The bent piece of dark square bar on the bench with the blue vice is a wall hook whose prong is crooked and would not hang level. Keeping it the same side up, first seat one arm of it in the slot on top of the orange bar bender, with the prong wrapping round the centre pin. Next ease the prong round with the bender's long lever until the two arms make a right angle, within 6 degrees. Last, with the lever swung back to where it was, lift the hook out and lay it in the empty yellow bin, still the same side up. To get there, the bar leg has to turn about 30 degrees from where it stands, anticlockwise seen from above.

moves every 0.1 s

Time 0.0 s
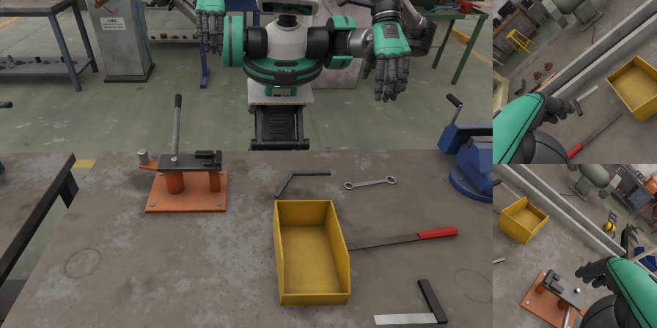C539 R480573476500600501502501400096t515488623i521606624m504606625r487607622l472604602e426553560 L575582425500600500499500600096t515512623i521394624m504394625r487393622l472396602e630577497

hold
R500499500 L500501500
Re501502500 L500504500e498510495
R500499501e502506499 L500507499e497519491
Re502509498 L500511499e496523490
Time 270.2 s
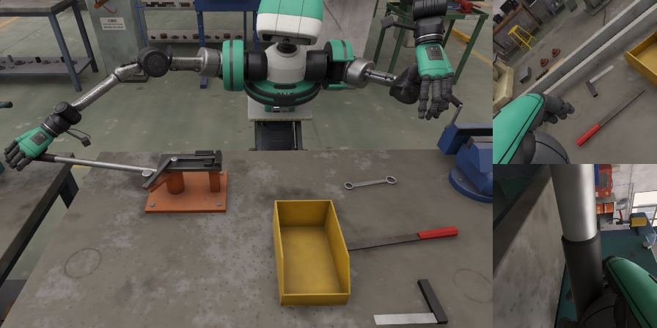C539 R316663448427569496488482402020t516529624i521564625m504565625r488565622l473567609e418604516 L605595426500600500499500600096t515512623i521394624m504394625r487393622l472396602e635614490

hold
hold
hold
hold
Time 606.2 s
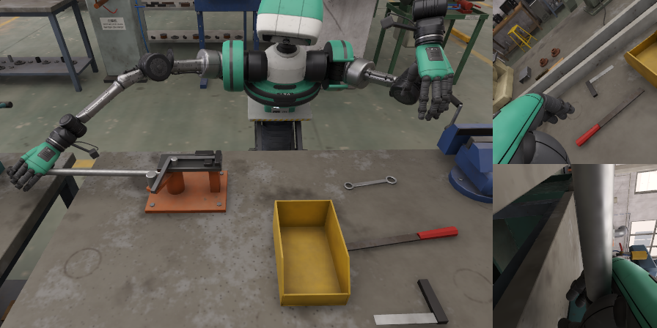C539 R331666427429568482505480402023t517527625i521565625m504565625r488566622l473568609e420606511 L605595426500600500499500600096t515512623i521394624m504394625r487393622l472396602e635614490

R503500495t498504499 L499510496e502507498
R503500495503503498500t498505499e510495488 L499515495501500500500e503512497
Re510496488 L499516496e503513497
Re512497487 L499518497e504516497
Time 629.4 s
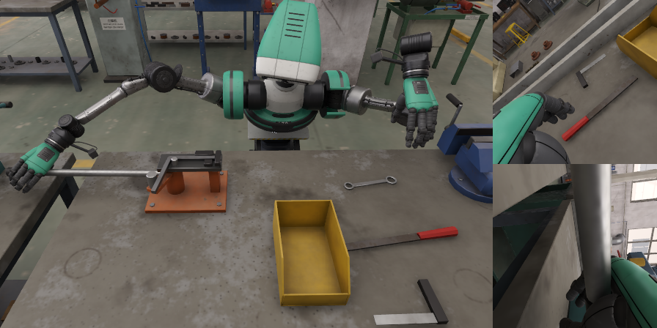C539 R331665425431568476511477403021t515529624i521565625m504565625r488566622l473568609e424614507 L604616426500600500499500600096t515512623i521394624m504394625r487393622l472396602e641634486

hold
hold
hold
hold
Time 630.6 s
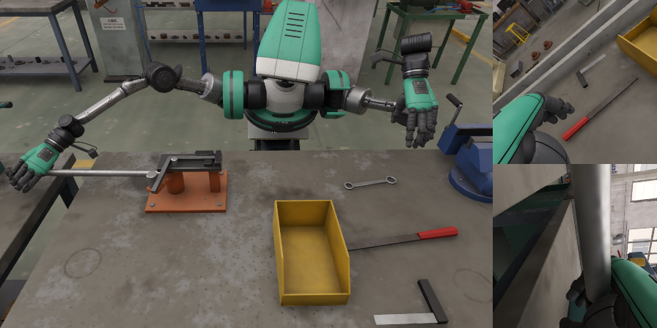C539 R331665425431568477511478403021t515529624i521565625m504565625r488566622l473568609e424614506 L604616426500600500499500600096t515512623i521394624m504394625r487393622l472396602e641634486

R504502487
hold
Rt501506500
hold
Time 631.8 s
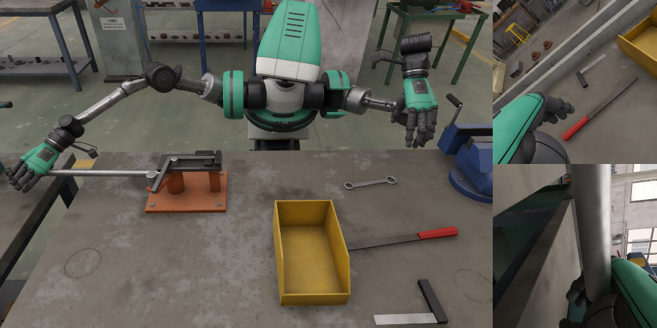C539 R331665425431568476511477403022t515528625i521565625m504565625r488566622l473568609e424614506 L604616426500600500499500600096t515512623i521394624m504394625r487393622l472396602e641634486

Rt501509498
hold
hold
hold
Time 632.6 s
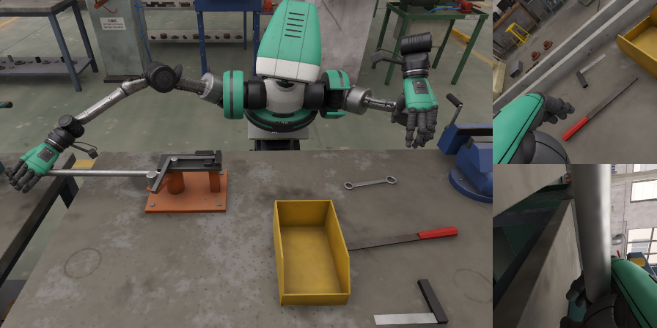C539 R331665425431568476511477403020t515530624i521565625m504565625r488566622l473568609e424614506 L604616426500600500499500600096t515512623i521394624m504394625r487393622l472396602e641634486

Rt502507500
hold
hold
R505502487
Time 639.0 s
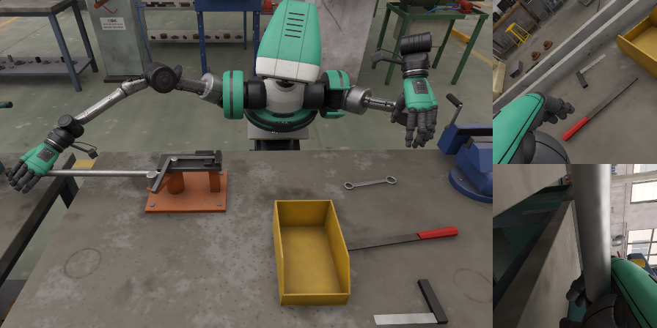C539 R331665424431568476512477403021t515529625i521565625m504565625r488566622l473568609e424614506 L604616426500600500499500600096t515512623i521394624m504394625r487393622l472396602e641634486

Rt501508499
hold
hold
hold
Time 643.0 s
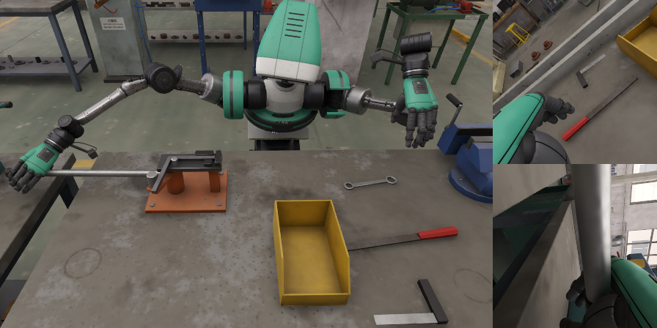C539 R331665424431568476512477403021t515529624i521565625m504565625r488566622l473568609e424614506 L604616426500600500499500600096t515512623i521394624m504394625r487393622l472396602e641634486

hold
Rt502509499
hold
hold
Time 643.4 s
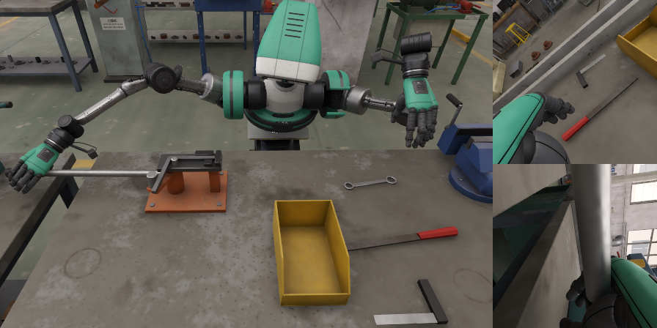C539 R331665424431568476512477403021t515529624i521565625m504565625r488566622l473568609e424614506 L604616426500600500499500600096t515512623i521394624m504394625r487393622l472396602e641634486

hold
hold
hold
hold
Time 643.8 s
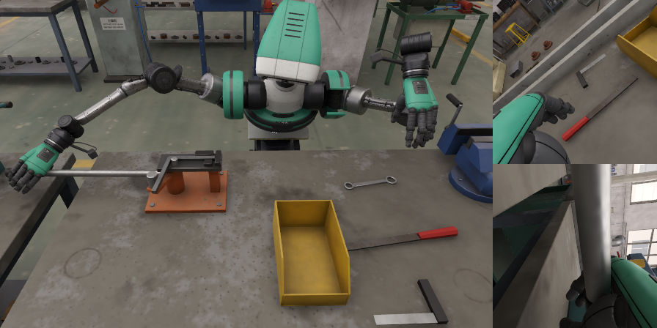C539 R331665424431568476512477403021t515529624i521565625m504565625r488566622l473568609e424614506 L604616426500600500499500600096t515512623i521394624m504394625r487393622l472396602e641634486

hold
hold
hold
hold
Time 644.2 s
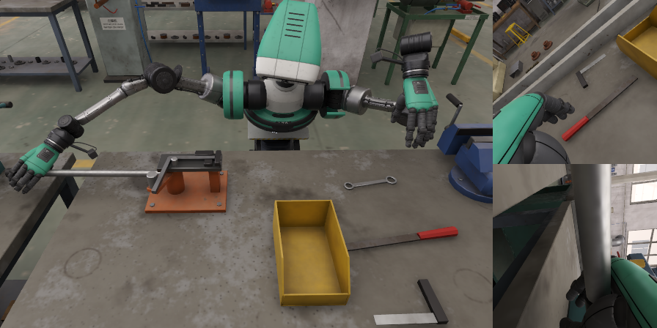C539 R331665424431568476512477403021t515529624i521565625m504565625r488566622l473568609e424614506 L604616426500600500499500600096t515512623i521394624m504394625r487393622l472396602e641634486

hold
hold
hold
hold
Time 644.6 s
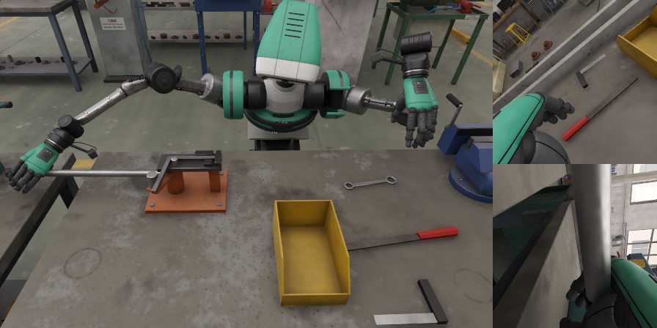C539 R331665424431568476512477403021t515529624i521565625m504565625r488566622l473568609e424614506 L604616426500600500499500600096t515512623i521394624m504394625r487393622l472396602e641634486

hold
hold
hold
hold
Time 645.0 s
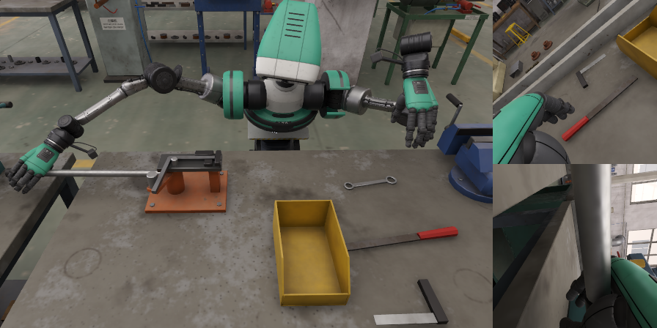C539 R331665424431568476512477403021t515529624i521565625m504565625r488566622l473568609e424614506 L604616426500600500499500600096t515512623i521394624m504394625r487393622l472396602e641634486

Rt502508499
hold
hold
Rt501508499
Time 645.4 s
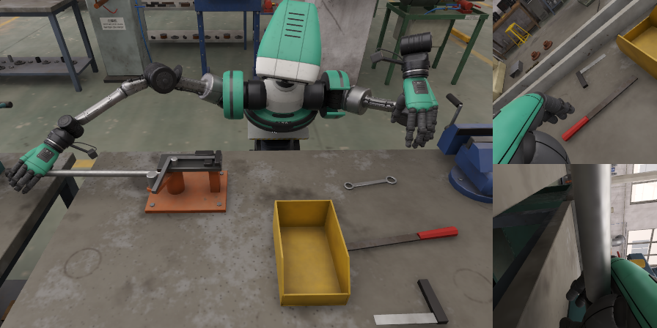C539 R331665424431568476512477403021t515529624i521565625m504565625r488566622l473568609e424614506 L604616426500600500499500600096t515512623i521394624m504394625r487393622l472396602e641634486

hold
hold
hold
hold
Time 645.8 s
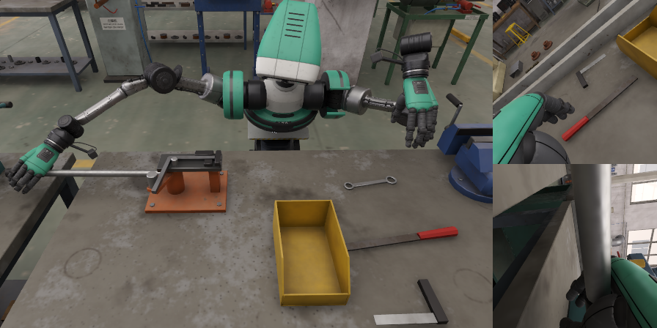C539 R331665424431568476512477403021t515529624i521565625m504565625r488566622l473568609e424614506 L604616426500600500499500600096t515512623i521394624m504394625r487393622l472396602e641634486

hold
hold
hold
hold
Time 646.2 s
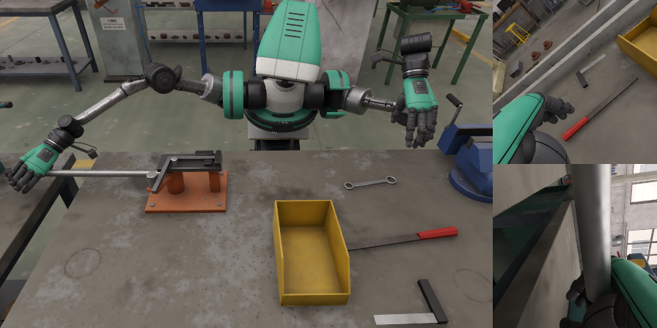C539 R331665424431568476512477403021t515529624i521565625m504565625r488566622l473568609e424614506 L604616426500600500499500600096t515512623i521394624m504394625r487393622l472396602e641634486

R505501487504505500500t502507499
hold
hold
hold
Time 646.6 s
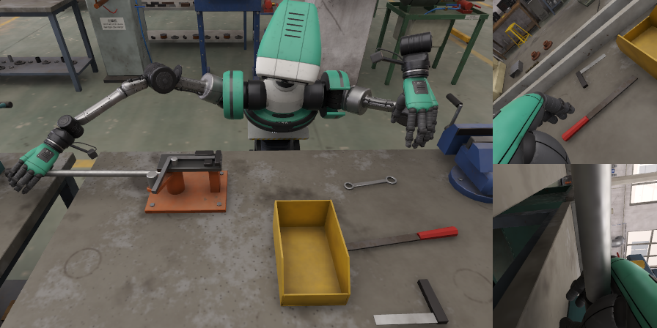C539 R331665424431568475512477403021t515529624i521565625m504565625r488566622l473568609e424614506 L604616426500600500499500600096t515512623i521394624m504394625r487393622l472396602e641634486

hold
hold
Rt501508500
hold
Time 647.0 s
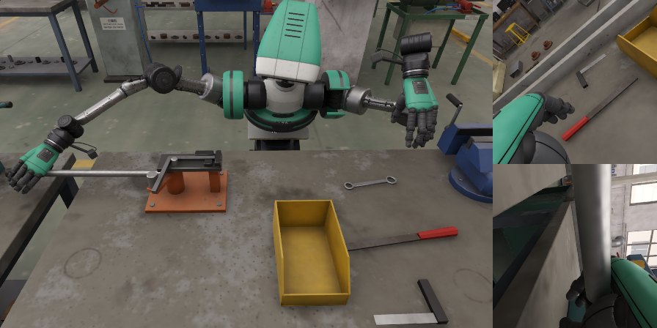C539 R331665424431568475512477403021t515529624i521565625m504565625r488566622l473568609e424614506 L604616426500600500499500600096t515512623i521394624m504394625r487393622l472396602e641634486

hold
Rt501509499
R505502487
hold
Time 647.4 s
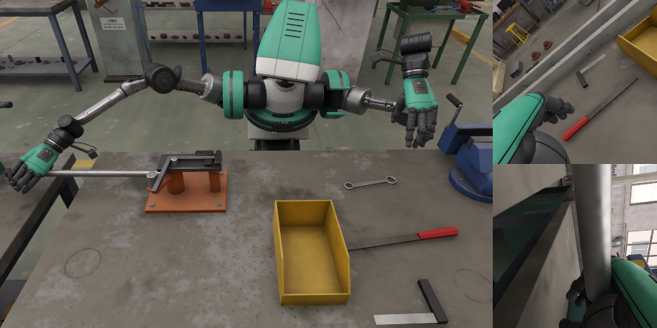C539 R331665424431568475512477403022t515528625i521565625m504565625r488566622l473568609e424614506 L604616426500600500499500600096t515512623i521394624m504394625r487393622l472396602e641634486

Rt501509498
hold
hold
hold
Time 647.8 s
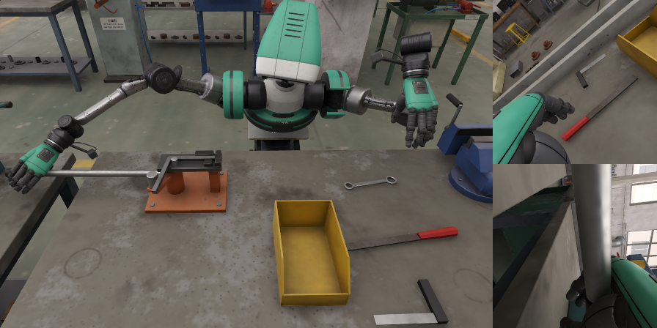C539 R331665424431568475512477403020t515530624i521565625m504565625r488566622l473568609e424614506 L604616426500600500499500600096t515512623i521394624m504394625r487393622l472396602e641634486

hold
hold
hold
Rt502506500
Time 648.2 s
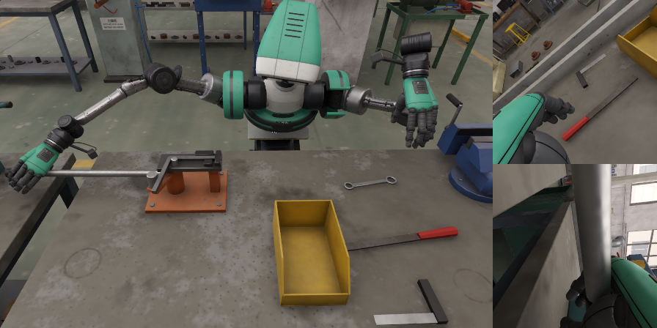C539 R331665424431568475512477403020t515530624i521565625m504565625r488566622l473568609e424614506 L604616426500600500499500600096t515512623i521394624m504394625r487393622l472396602e641634486

hold
hold
hold
hold
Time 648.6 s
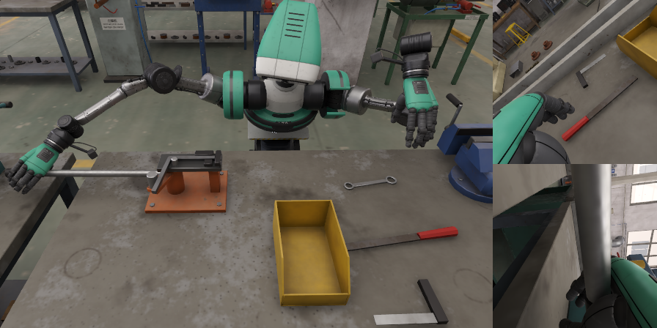C539 R331665424431568475512477403022t515528625i521565625m504565625r488566622l473568609e424614506 L604616426500600500499500600096t515512623i521394624m504394625r487393622l472396602e641634486

hold
Rt502509499
hold
hold
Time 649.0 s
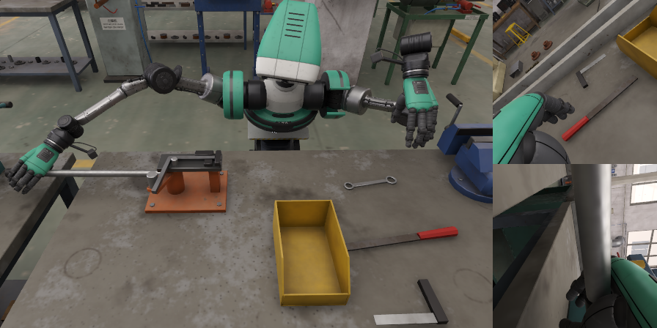C539 R331665424431568475512477403022t515528625i521565625m504565625r488566622l473568609e424614506 L604616426500600500499500600096t515512623i521394624m504394625r487393622l472396602e641634486

hold
hold
Rt502509498
R505501487
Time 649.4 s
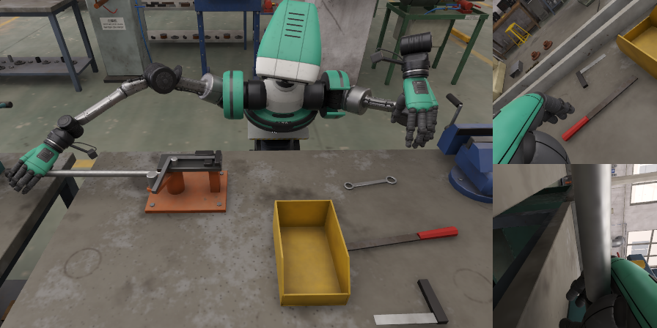C539 R331665424431568475512477403021t515529625i521565625m504565625r488566622l473568609e424614506 L604616426500600500499500600096t515512623i521394624m504394625r487393622l472396602e641634486

hold
Rt501507499
hold
hold
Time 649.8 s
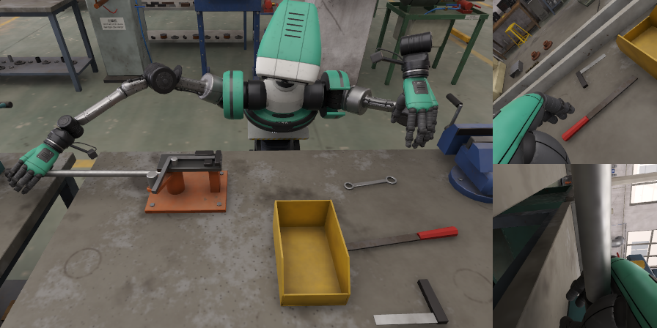C539 R331665424431568475512477403020t516530624i521565625m504565625r488566622l473568609e424614506 L604616426500600500499500600096t515512623i521394624m504394625r487393622l472396602e641634486

Rt501506500
hold
hold
Rt501508499
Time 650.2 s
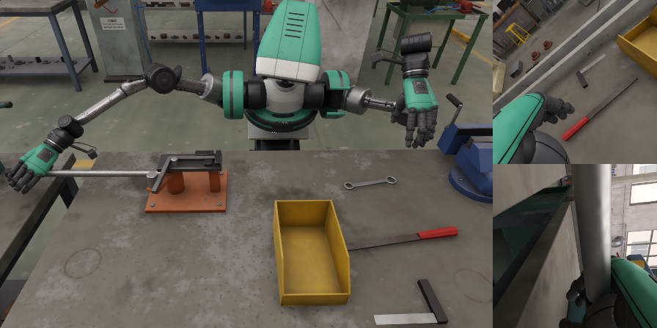C539 R331665424431568475512477403022t515528625i521565625m504565625r488566622l473568609e424614506 L604616426500600500499500600096t515512623i521394624m504394625r487393622l472396602e641634486

R505502487
hold
hold
hold
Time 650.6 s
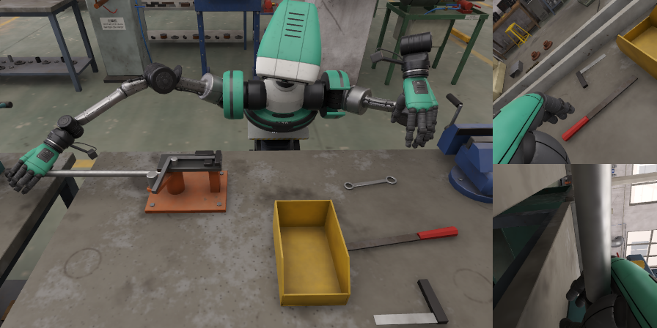C539 R331665424431568475512477403021t515528624i521565625m504565625r488566622l473568609e424615506 L604616426500600500499500600096t515512623i521394624m504394625r487393622l472396602e641634486

hold
hold
Rt501509499
hold
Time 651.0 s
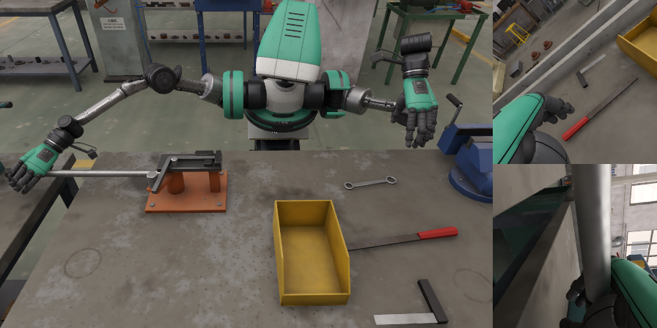C539 R331665423431568475512477403021t515528624i521565625m504565625r488566622l473568609e424615506 L604616426500600500499500600096t515512623i521394624m504394625r487393622l472396602e641634486

hold
hold
hold
hold
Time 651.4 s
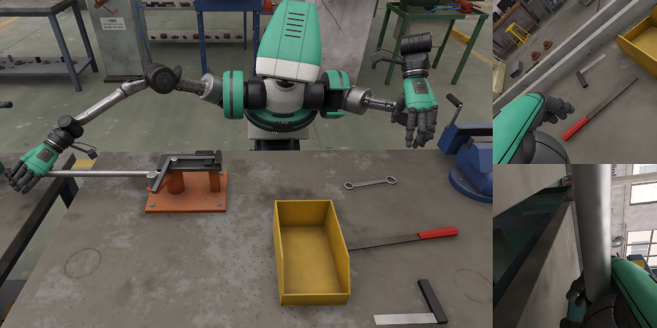C539 R331665424431568475512477403021t515529624i521565625m504565625r488566622l473568609e424615506 L604616426500600500499500600096t515512623i521394624m504394625r487393622l472396602e641634486

hold
hold
hold
hold
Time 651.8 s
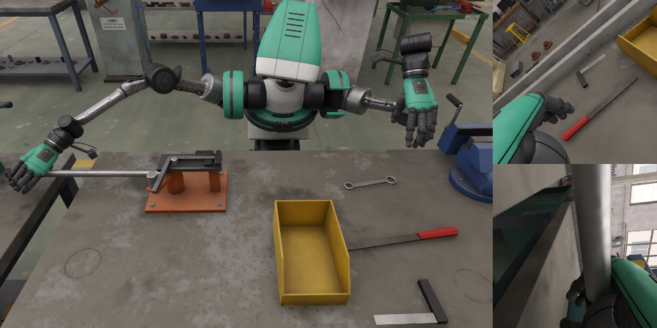C539 R331665423431568475512477403021t515529624i521565625m504565625r488566622l473568609e424615506 L604616426500600500499500600096t515512623i521394624m504394625r487393622l472396602e641634486

hold
Rt502508499
hold
hold
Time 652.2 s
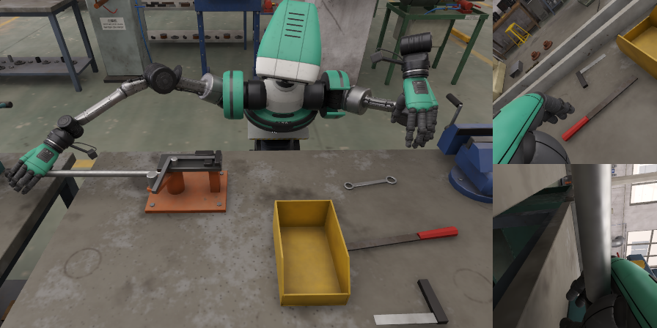C539 R331665423431568475512477403021t515529624i521565625m504565625r488566622l473568609e424615506 L604616426500600500499500600096t515512623i521394624m504394625r487393622l472396602e641634486

hold
R505501487
hold
hold
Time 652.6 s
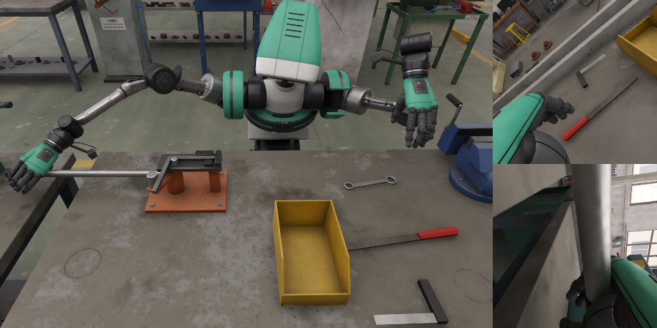C539 R331665423431568475512477403021t515529624i521565625m504565625r488566622l473568609e424615506 L604616426500600500499500600096t515512623i521394624m504394625r487393622l472396602e641635486

hold
hold
hold
hold
